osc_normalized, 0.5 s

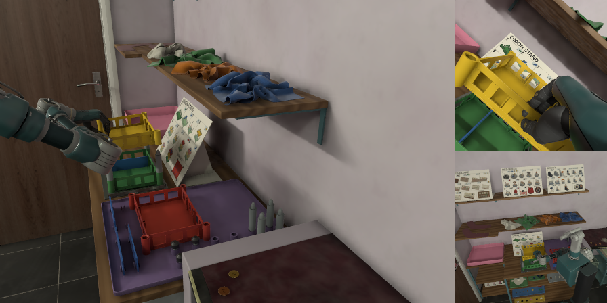R 479 124 217, 49 -9 -87, 86 -10 49, 0, tips 16 38 124, 22 54 125, 4 51 124, -13 48 121, -27 57 109. Base. Camera -67 -1144 679, 64 67 -38, 73 -69 1

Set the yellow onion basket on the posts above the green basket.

[0.010, 0.079, -0.076, 0.002, 0.001, 0.006, 1.00, -0.007, -0.004, 0.001, 0.000, 0.000, 0.000, -0.002, -0.008, -0.006, 0.000, 0.000, 0.000, -0.003, 0.007, -0.002, 0.000, 0.000, 0.000]
